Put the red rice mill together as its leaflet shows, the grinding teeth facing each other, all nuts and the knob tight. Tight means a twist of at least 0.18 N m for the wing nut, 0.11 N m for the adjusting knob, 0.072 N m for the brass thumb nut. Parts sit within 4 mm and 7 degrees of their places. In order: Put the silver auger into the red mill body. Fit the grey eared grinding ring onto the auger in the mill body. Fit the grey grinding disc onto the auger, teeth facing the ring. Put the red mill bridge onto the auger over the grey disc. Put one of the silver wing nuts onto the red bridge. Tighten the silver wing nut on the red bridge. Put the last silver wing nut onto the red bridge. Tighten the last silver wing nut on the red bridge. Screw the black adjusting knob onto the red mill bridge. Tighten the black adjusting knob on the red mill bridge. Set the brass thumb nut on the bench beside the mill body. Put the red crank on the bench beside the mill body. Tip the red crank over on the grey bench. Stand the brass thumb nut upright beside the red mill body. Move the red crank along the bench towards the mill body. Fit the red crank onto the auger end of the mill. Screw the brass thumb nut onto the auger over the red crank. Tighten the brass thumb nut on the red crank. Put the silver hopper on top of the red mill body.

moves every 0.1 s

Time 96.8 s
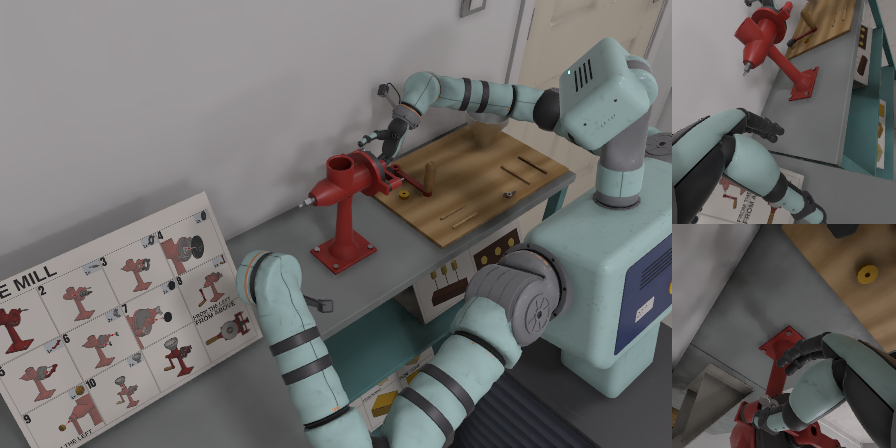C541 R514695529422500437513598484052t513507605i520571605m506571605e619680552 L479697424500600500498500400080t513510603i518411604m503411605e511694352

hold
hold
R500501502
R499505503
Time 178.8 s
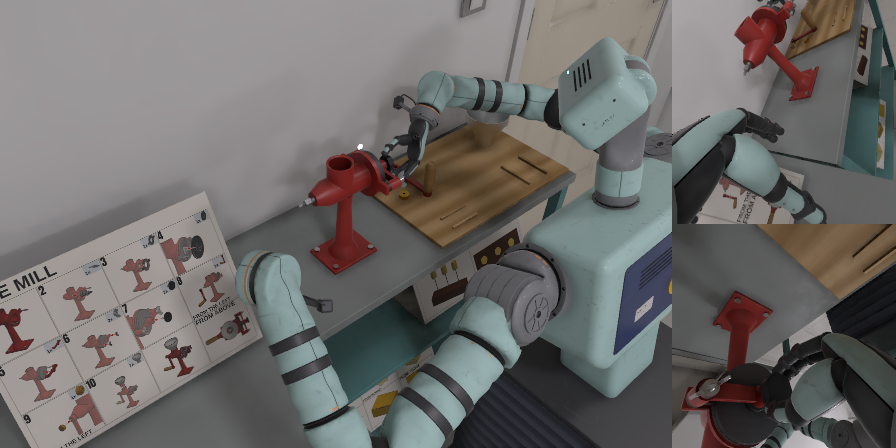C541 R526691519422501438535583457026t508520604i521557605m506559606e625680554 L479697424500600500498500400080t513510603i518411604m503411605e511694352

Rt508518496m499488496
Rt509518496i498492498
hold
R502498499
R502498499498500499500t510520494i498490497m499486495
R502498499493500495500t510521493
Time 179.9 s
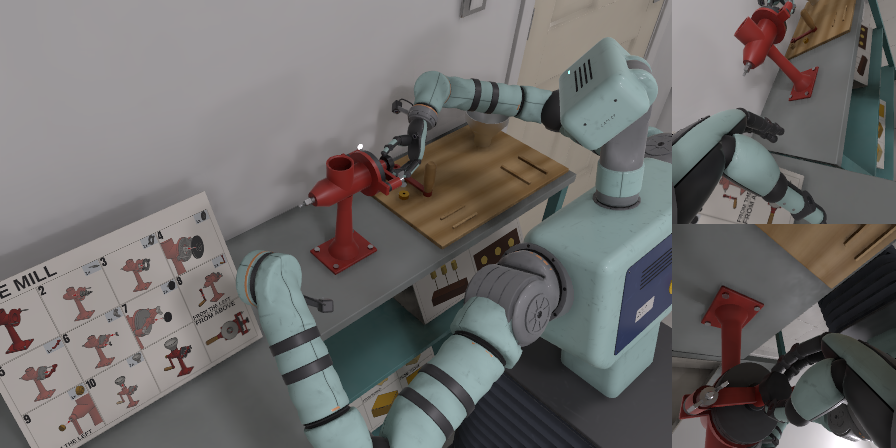C541 R526691519422500438540576450027t508519604i521557605m506560606e624681553 L479697424500600500498500400080t513510603i518411604m503411605e511694352

Rt502503500i499498500m500498500
Rt500499500i500501500m500501500
Rt500499500i500501500m500502500
Rt500498500i500502500m500502500
Rt501498500i500502500m500502500
Rt502493500i499507500m500506500
Rt503492500i499510499m500508499
Rt504493500i499508500m500506499
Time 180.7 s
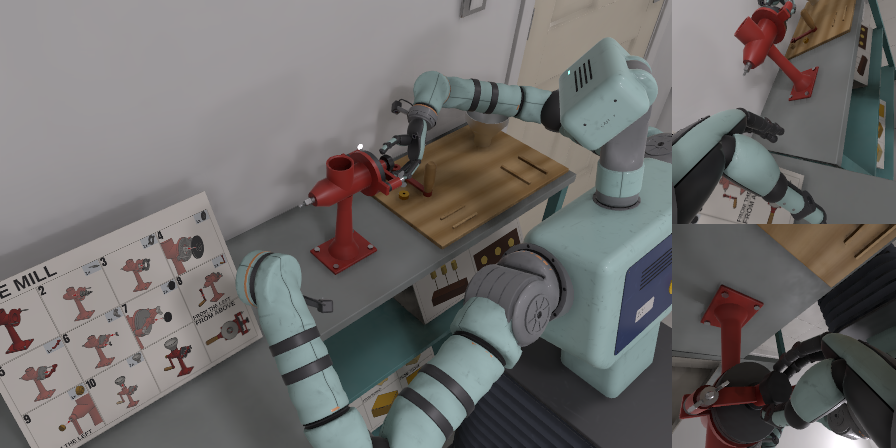C541 R526691518422500438541576449039t509513604i521565605m506566606e623681553 L479697424500600500498500400080t513510603i518411604m503411605e511694352

Rm500502499
Rt502499500
hold
R502498500
hold
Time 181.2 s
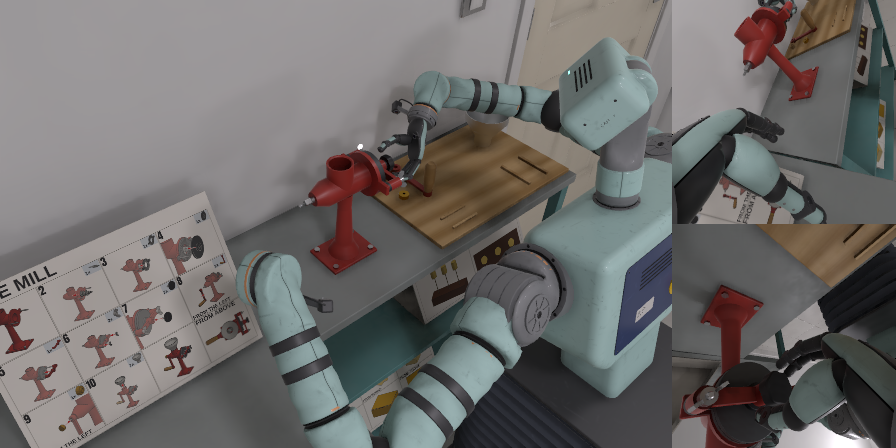C541 R526691519422500438541576449046t512510604i520569605m506569605e623681553 L479697424500600500498500400080t513510603i518411604m503411605e511694352

R503498501
R507499504
R512499508
R517498512501499501500
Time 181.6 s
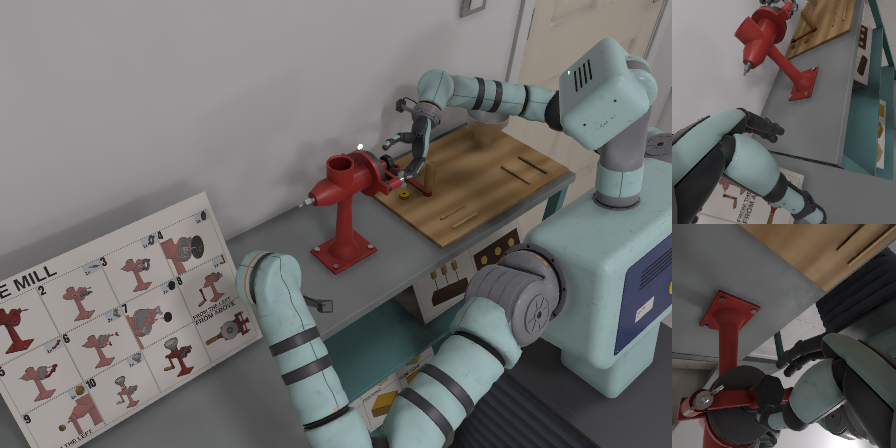C541 R528691521422500438541576449046t512510604i520569605m506569605e626681554 L479697424500600500498500400080t513510603i518411604m503411605e511694352

R518498513504497502500
R514499511509495505500
R509499507513493507500
R505499504514492507500
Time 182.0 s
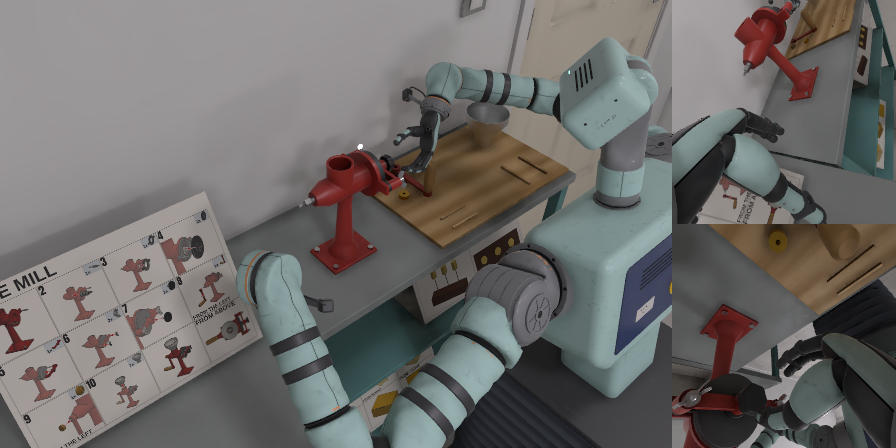C541 R534691525426503433538584462046t512510604i520569605m506569605e630678556 L479697424500600500498500400080t513510603i518411604m503411605e511694352

R504500504515491507500
R503501504515491507500
R502501503515492507500
R501501502515493506500
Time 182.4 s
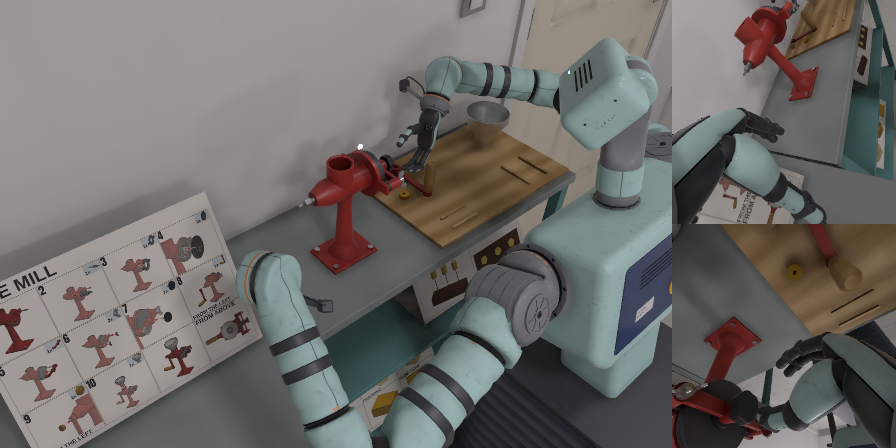C541 R535692527436513425531595490046t512510604i520569605m506569605e630673556 L479697424500600500498500400080t513510603i518411604m503411605e511694352

R501502502515492505500
R501503502516492505500
R500503502516492505500
R500503501516492504500
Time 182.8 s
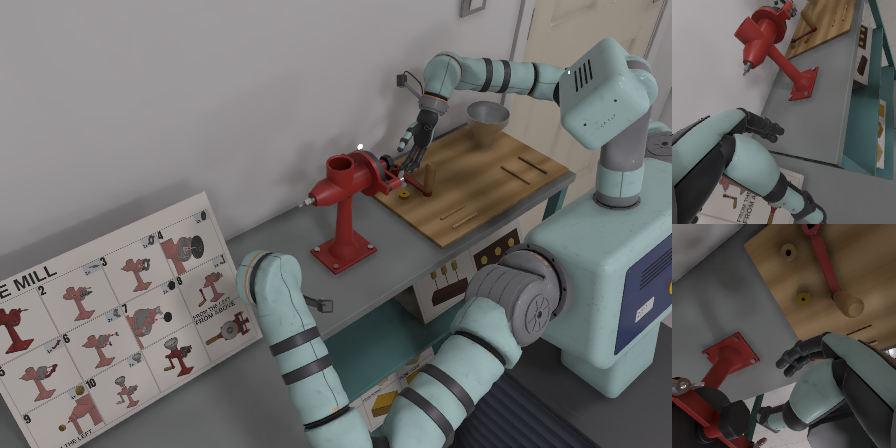C541 R535695528444527422523596516046t512510604i520569605m506569605e628669556 L479697424500600500498500400080t513510603i518411604m503411605e511694352

R500504502516492503500
R499504502516492503500
R500504502516492503500
R500505503516492503500
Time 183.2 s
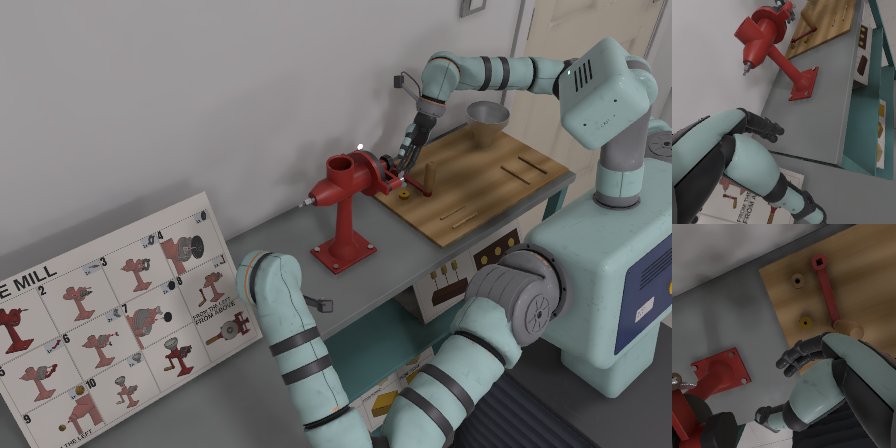C541 R534698529452544424515590542046t512510604i520569605m506569605e627664556 L479697424500600500498500400080t513510603i518411604m503411605e511694352

R500505504516492502500
R500506503515491502500
R501506503515491502500
R501507504516491501500
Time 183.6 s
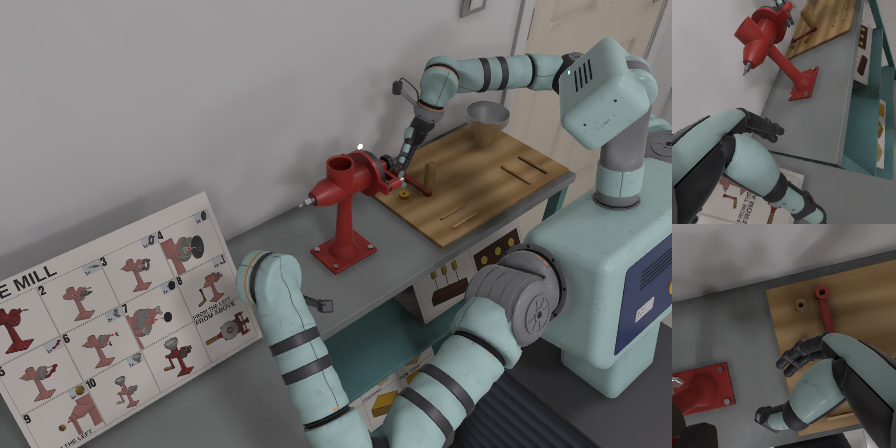C541 R534702531461560430506577563046t512510604i520569605m506569605e625660555 L479697424500600500498500400080t513510603i518411604m503411605e511694352

R501506505516491500500
R502507505516491500500
R503507505516491500500
R503508506515490500500
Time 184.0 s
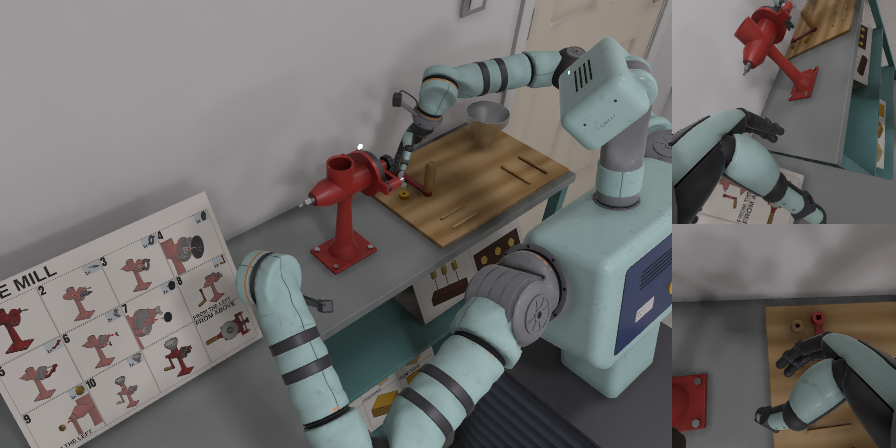C541 R535706534470576442495560580046t512510604i520569605m506569605e623656554 L479697424500600500498500400080t513510603i518411604m503411605e511694352

R503508506515490500500
R503508506515490499500
R504507506515489499500
R504508506514489499500
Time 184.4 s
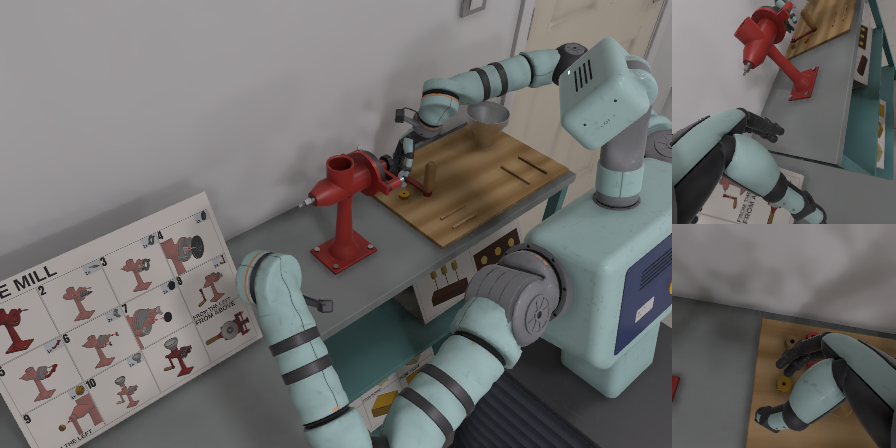C541 R536711537480588456482541590046t512510604i520569605m506569605e622654553 L479697424500600500498500400080t513510603i518411604m503411605e511694352

R504508506514489498500
R504508506514488498500
R504509505513488498500
R504508505513488498500
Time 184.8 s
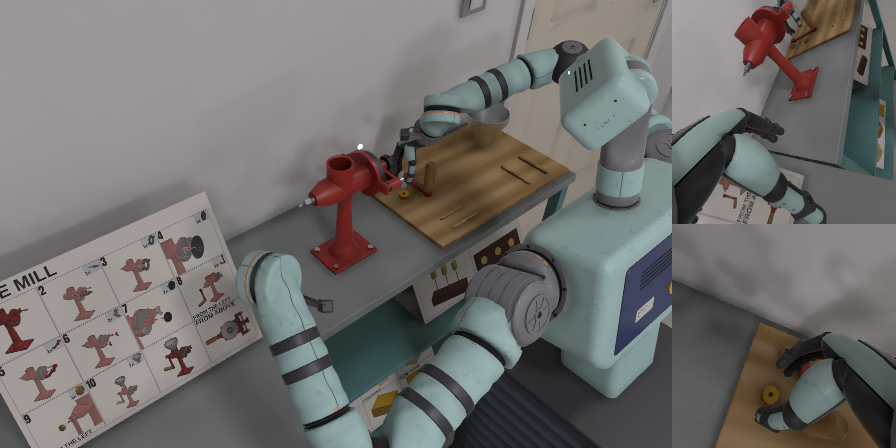C541 R537716540489595472466523591046t512510604i520569605m506569605e621652552 L479697424500600500498500400080t513510603i518411604m503411605e511694352

R504508504513487498500
R504508503512487498500
R504508503512487498500
R503508502512486498500
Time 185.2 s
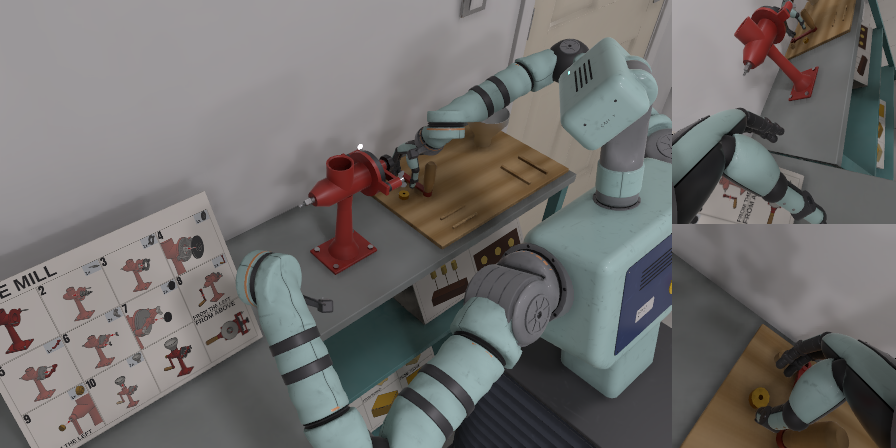C541 R538720542496599490448507585046t512510604i520569605m506569605e620651551 L479697424500600500498500400080t513510603i518411604m503411605e511694352

R503507501510487497500
R502505500508490498500
R502503500505494499500
hold
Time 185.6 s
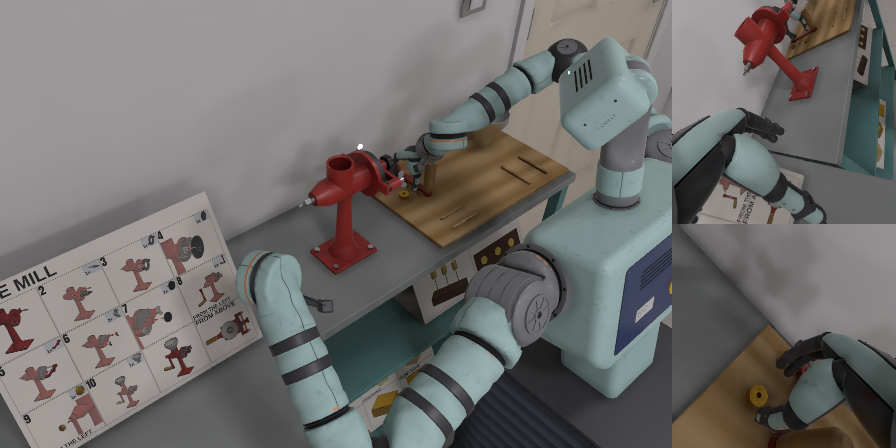C541 R539723543500600500438500578046t512510604i520569605m506569605e619650551 L479697424500600500498500400080t513510603i518411604m503411605e511694352

hold
R501506500500500500500t501502500i500499500m500499500
R501513500t501503500
R501515500t501509500i499496500m499496500
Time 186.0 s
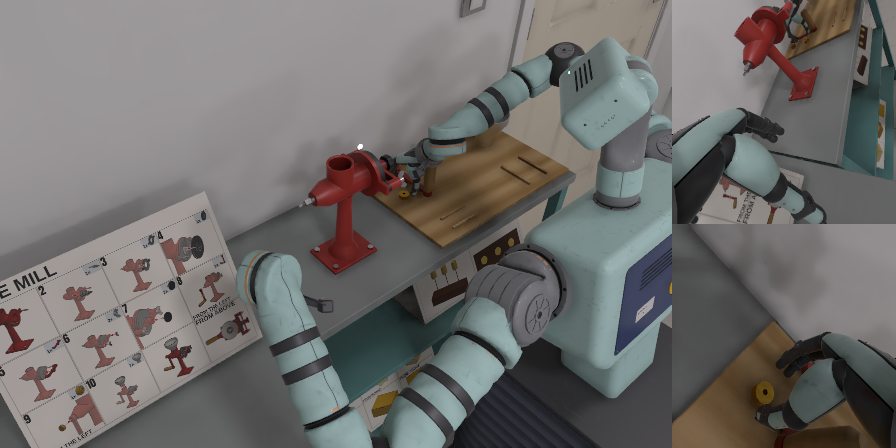C541 R539727543500600500438500578044t513512604i520568605m506568605e618652551 L479697424500600500498500400080t513510603i518411604m503411605e511694352

R501514500t500501500i500499500m499500500
R502511500t500507500i499496500m500496500
R502507500t500498500i500499500m500499500
R501503500m500499500
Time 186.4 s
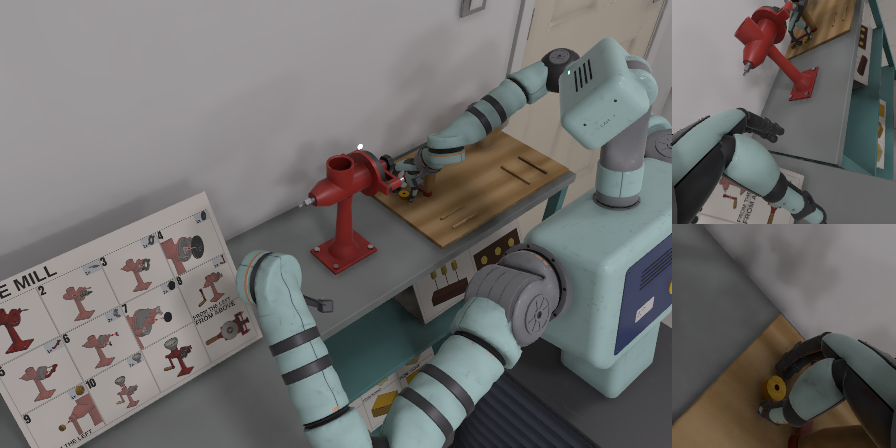C541 R539731543500600500438500578036t513516604i520565605m505565605e617656551 L479697424500600500498500400080t513510603i518411604m503411605e511694352

hold
Rt500498500
hold
Rt500502500i500497500m500498500
Rt500505500i500495500m500495500
Ri500495500
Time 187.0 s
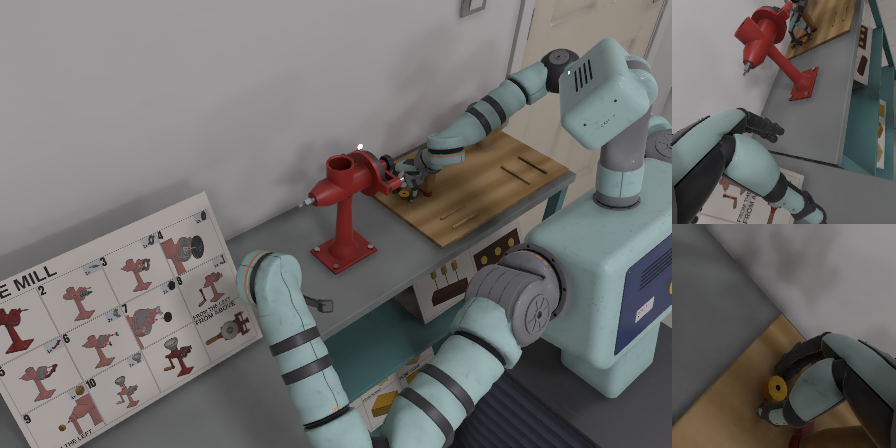C541 R539732543500600500438500578034t513516604i520562605m505562605e617656551 L479697424500600500498500400080t513510603i518411604m503411605e511694352

Rt500504500i500495500m500495500
Rt500503500i500495500m500495500
Rt500503500i500495500
Rt500504500i500494500m500495500
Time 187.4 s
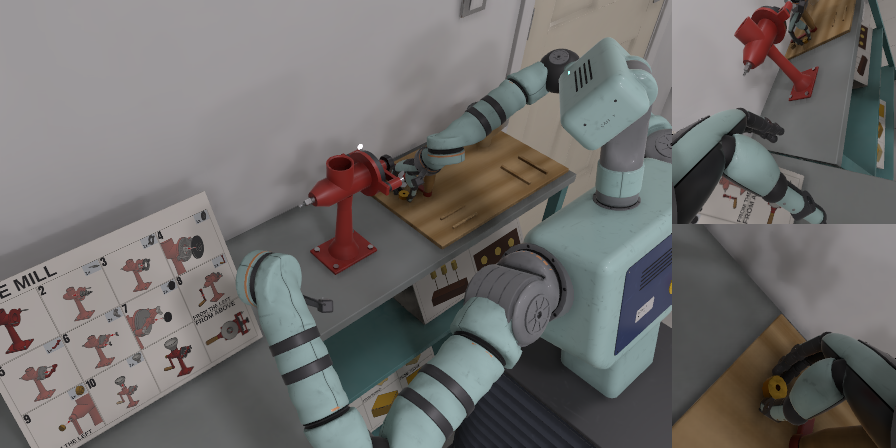C541 R539732543500600500438500578025t513519604i520556605m505557605e617656551 L479697424500600500498500400080t513510603i518411604m503411605e511694352

Ri500494500m500495500
Rt500504500i500494500
Rt500499500i500499500m500495500
Rt500501500i500498499m500499500
R502499499t500507499i499496499m500498499
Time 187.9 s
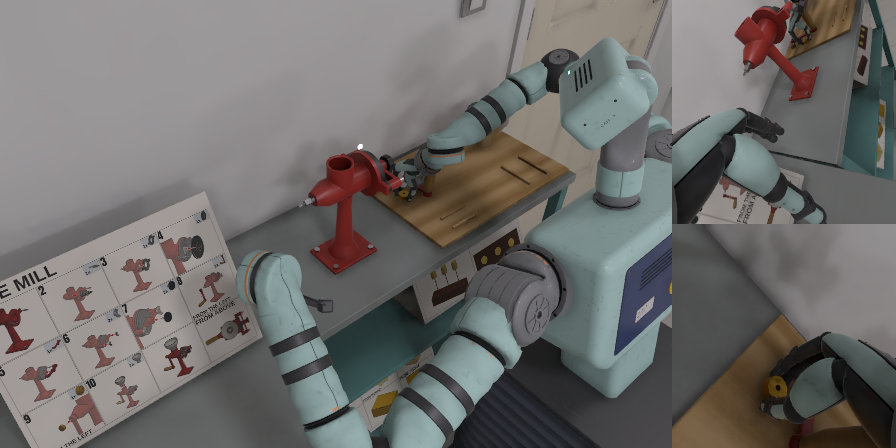C541 R539732543500600500438500578020t513520605i520553606m505553606e617656551 L479697424500600500498500400080t513510603i518411604m503411605e511694352

Rt501513497i499494498m500497498
Rt501511497
Rt501511497i499493498m500495498
hold
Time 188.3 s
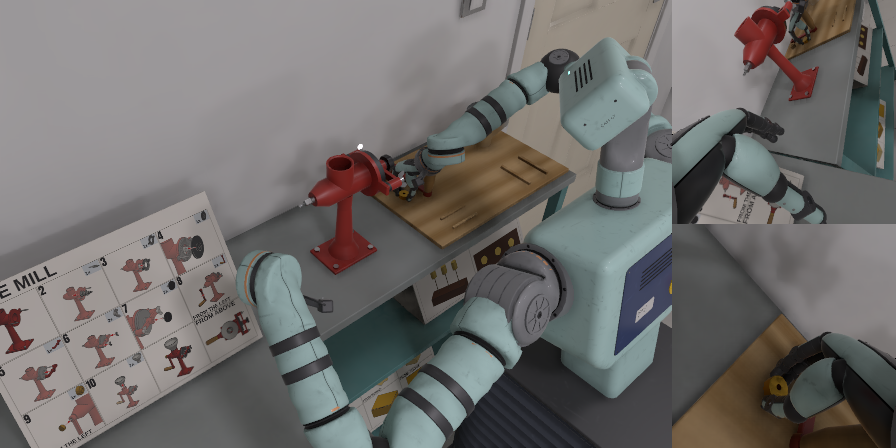C541 R539732543500600500438500578017t513522604i520552605m505553605e617656551 L479697424500600500498500400080t513510603i518411604m503411605e511694352

hold
R501493500
R501486500t501511497
R502481499500499500500
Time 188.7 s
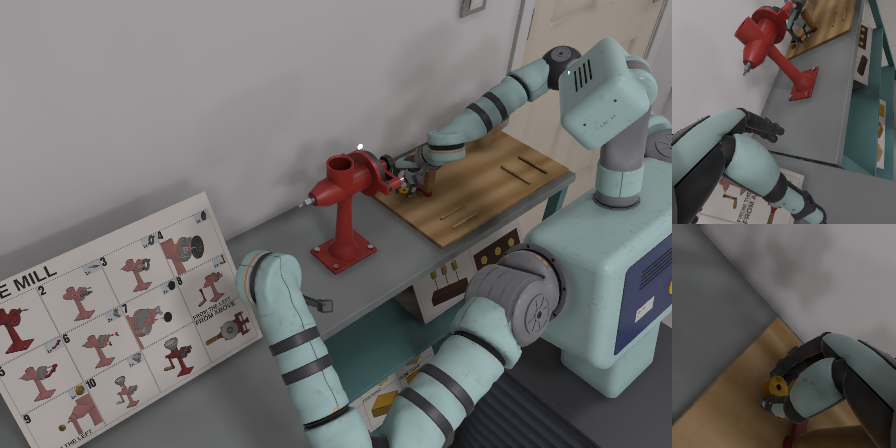C541 R539728543500600500437500578017t513522604i520552606m505553605e617654551 L479697424500600500498500400080t513510603i518411604m503411605e511694352

R502479495501498501500t501512497m500494498
R504486480501496502500i499493498
R506495462502493503500
R506502454501493502500t501513497e488503495
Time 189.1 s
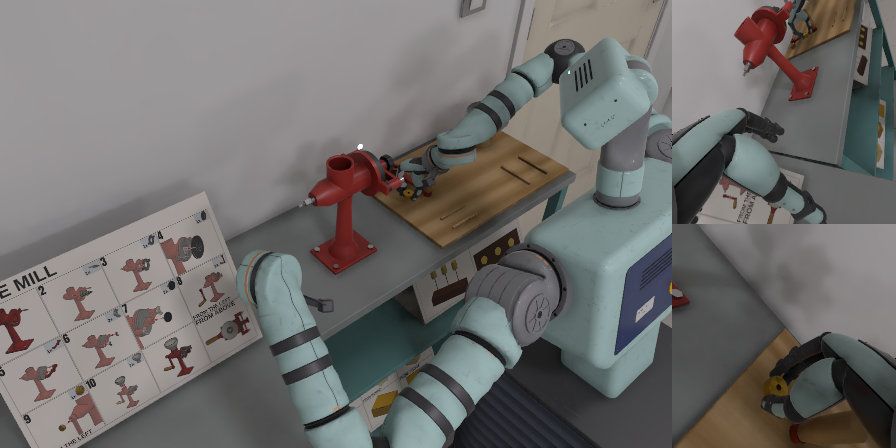C541 R540724532497600502432496573017t513522604i520552606m506553605e617650550 L479697424500600500498500400080t513510603i518411604m503411605e511694352

R505505452500494501500
R505505452500494500500t501514497i499493498
R505504452500494500500m499493497
R503502452499494499500
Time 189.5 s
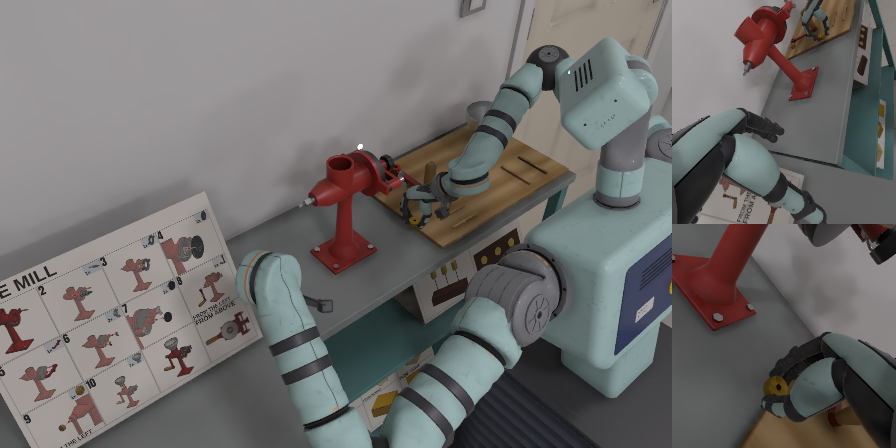C541 R542727510496600502425496567017t513523605i521551606m505553605e608651545 L479697424500600500498500400080t513510603i518411604m503411605e511694352

R502501454499494498500t502514496
R502502465499493498500
R501502479498494497500
R501501491498497498500
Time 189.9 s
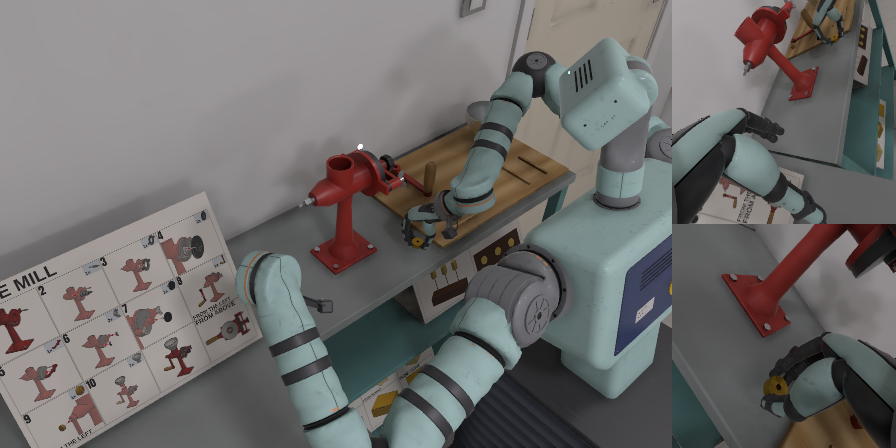C541 R542728497500600500420500560017t513523605i521552606m505553605e600651539 L479697424500600500498500400080t513510603i518411604m503411605e511694352

hold
hold
hold
R502504500
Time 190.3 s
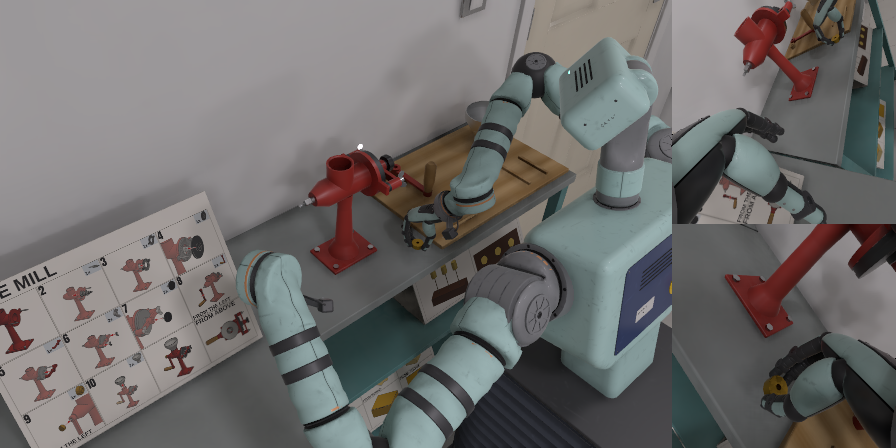C541 R542729497500600499420501559017t513523605i521552606m505553605e599651539 L479697424500600500498500400080t513510603i518411604m503411605e511694352

R502509500
R501509500
R501506500
R501504500
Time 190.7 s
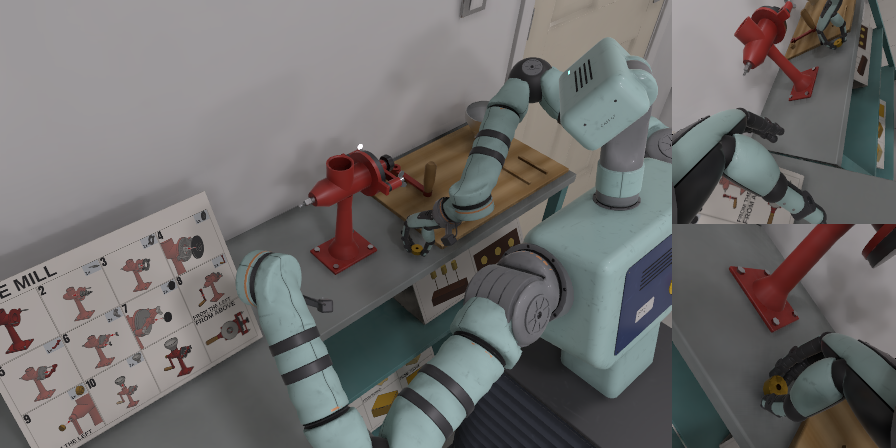C541 R542733497500600499420501560017t513523605i521552606m505553605e599654538 L479697424500600500498500400080t513510603i518411604m503411605e511694352

R501503500i498492497
R501503500
R501503500
hold
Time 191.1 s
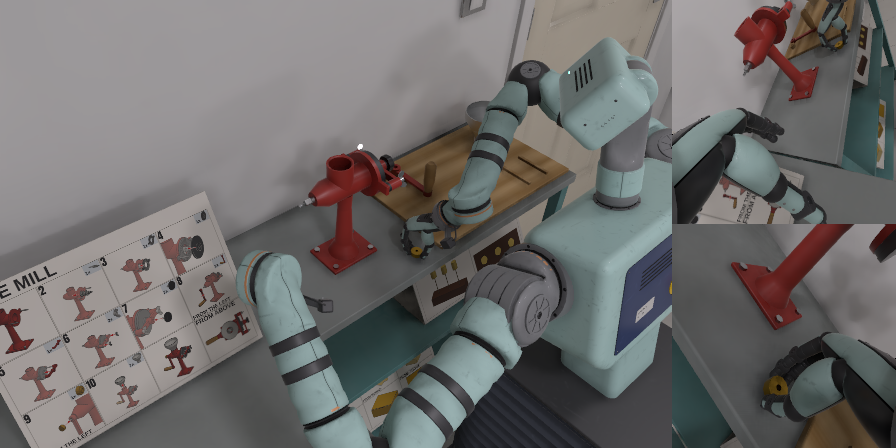C541 R542735497500600499420501560017t513523605i520551605m505552605e598656538 L479697424500600500498500400080t513510603i518411604m503411605e511694352

R502499499
hold
hold
Rt501511497i499494498m500496498
Rt500504499i500498499m500498499
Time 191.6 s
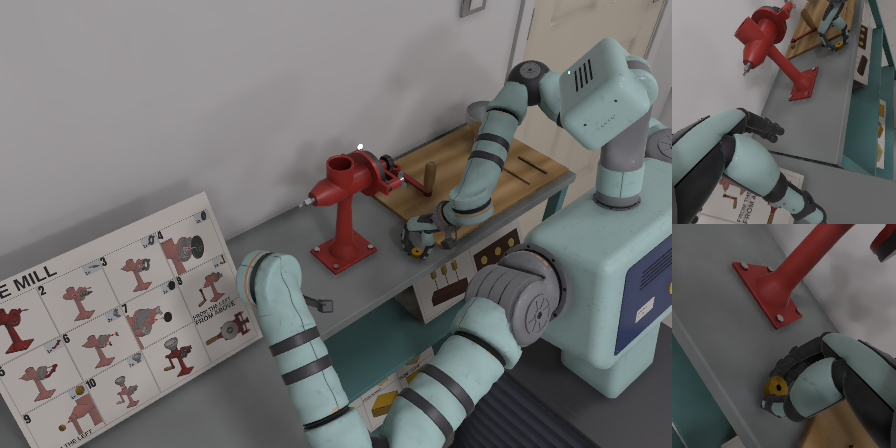C541 R542735497500600499420501559017t513522605i520551605m505552605e598656538 L479697424500600500498500400080t513510603i518411604m503411605e511694352

Rt500499500i500501500m500501500
Rt500499500i500501500m500501500
R501499500t500498500i500502500m500502500
Rt500498500i500502500m500503500
Rt500495500i500507500m500506500
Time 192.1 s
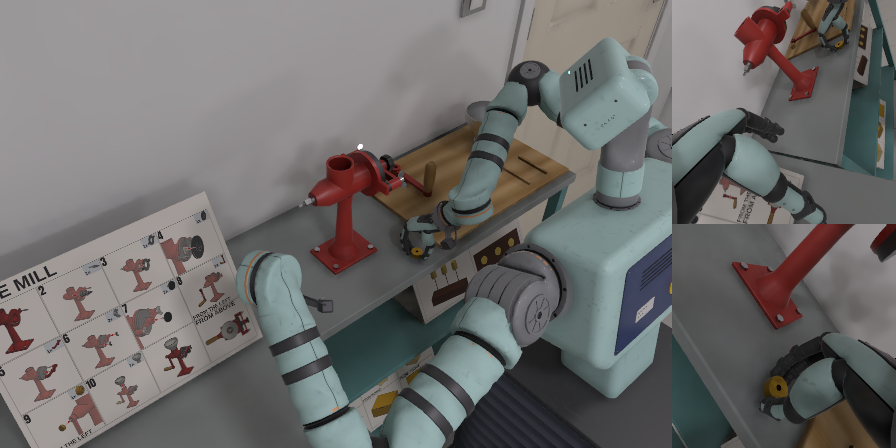C541 R542735497500600499420501560022t513520605i521554605m505555605e598656538 L479697424500600500498500400080t513510603i518411604m503411605e511694352

Rt500491500i500512500m500511500
Rt500494500
hold
Ri499502500
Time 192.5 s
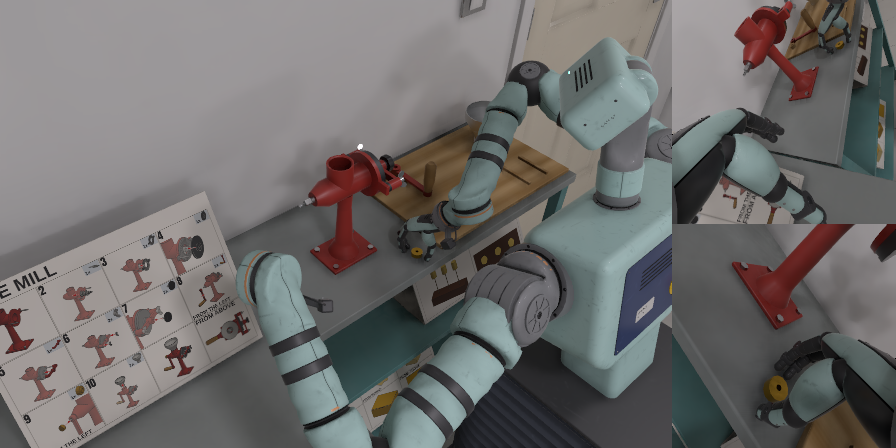C541 R542735497500600499420501560040t513513605i520565605m505566605e598656538 L479697424500600500498500400080t513510603i518411604m503411605e511694352

hold
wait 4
R501497500
R501491500
R502484500
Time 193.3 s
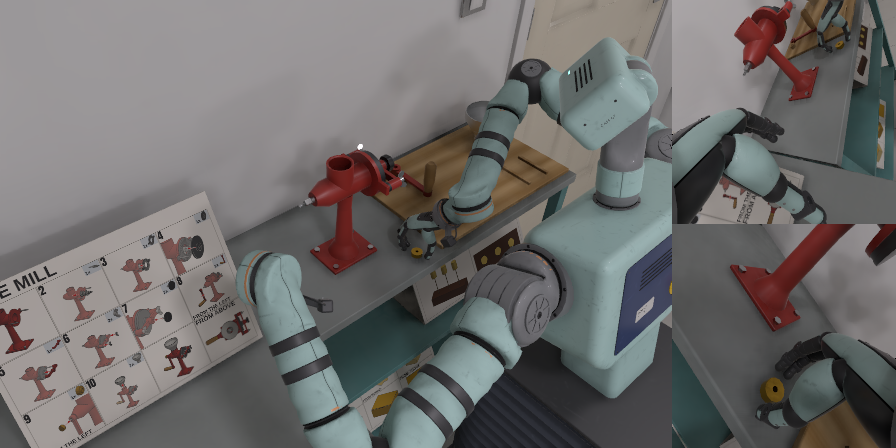C541 R542732497500600499420501560040t513513605i520565605m505566605e598655538 L479697424500600500498500400080t513510603i518411604m503411605e511694352

R502480500500505500500
R502479500500511501500
R502484500500515501500
R503490500500518500500
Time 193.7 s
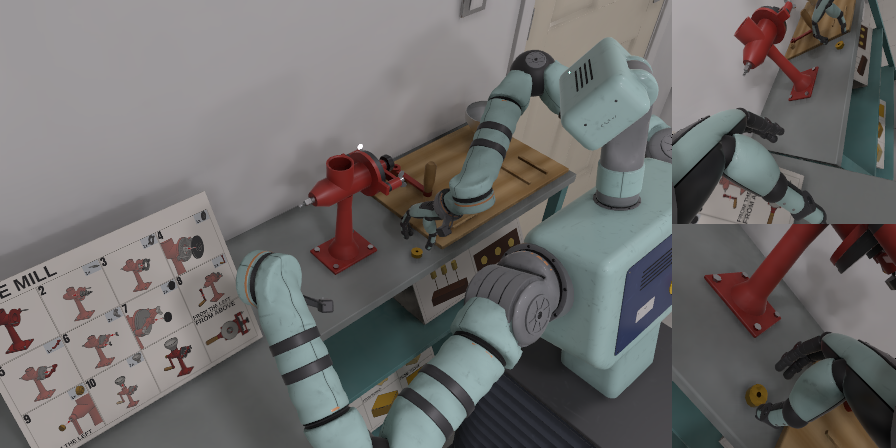C541 R542725497499600499432500573040t513513605i520565605m505566605e598649536 L479697424500600500498500400080t513510603i518411604m503411605e511694352

R503492500500519500500e490491487
R503491500500519501500e491489487
R504491501500518501500
R505490502500518500500
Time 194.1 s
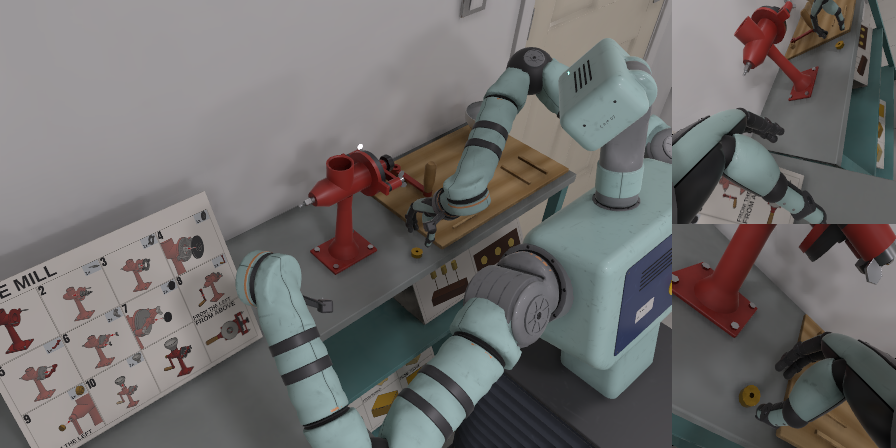C541 R543723497498600499452500588040t513513605i520565605m505566605e594645531 L479697424500600500498500400080t513510603i518411604m503411605e511694352

R506489501499519500500
R505489501499519501500
R505489502500518500500
R505488503500518500500
